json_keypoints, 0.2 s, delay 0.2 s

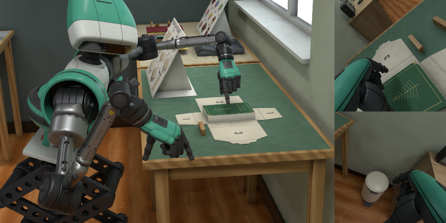R 390 -438 165, 0 22 -97, 100 -1 0, 72, tips 15 -12 123, 15 105 124, 6 44 75, -9 40 67, -21 39 59. L 553 286 83, -1 0 -100, -17 99 0, 71, tips 15 13 123, 15 -104 124, 6 -44 74, -10 -40 66, -21 -39 60. Base. Camera 500 -1733 760, -8 94 -34, 100 7 -4
{"right": {"points": [389.8, -464.8, 282.4, 344.2, -437.6, 165.4, 436.1, -438.3, 165.5], "thumb": [15.1, -12.3, 123.0], "index": [15.1, 105.4, 123.7], "middle": [6.0, 43.7, 74.5], "ring": [-9.5, 39.9, 66.5], "little": [-21.2, 39.0, 59.5]}, "left": {"points": [553.5, 286.3, 203.3, 545.0, 331.0, 83.2, 560.7, 240.8, 83.4], "thumb": [15.1, 12.5, 122.8], "index": [14.9, -104.4, 124.1], "middle": [5.9, -43.5, 74.3], "ring": [-9.9, -40.3, 66.4], "little": [-21.0, -39.1, 59.9]}, "base": [0.0, 0.0, 0.000]}

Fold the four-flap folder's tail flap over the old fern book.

{"right": {"points": [454.4, -420.0, 247.8, 407.0, -370.4, 139.2, 498.9, -367.1, 139.5], "thumb": [14.9, -11.9, 123.1], "index": [15.0, 105.7, 124.2], "middle": [6.0, 43.7, 74.4], "ring": [-9.5, 40.0, 66.4], "little": [-21.0, 38.9, 59.4]}, "left": {"points": [553.7, 286.5, 203.5, 545.2, 331.0, 83.4, 560.9, 241.0, 83.7], "thumb": [15.5, 12.4, 122.7], "index": [15.1, -106.3, 123.5], "middle": [5.9, -43.5, 74.2], "ring": [-9.9, -40.2, 66.3], "little": [-21.5, -39.1, 60.2]}, "base": [0.1, 0.0, 0.000]}
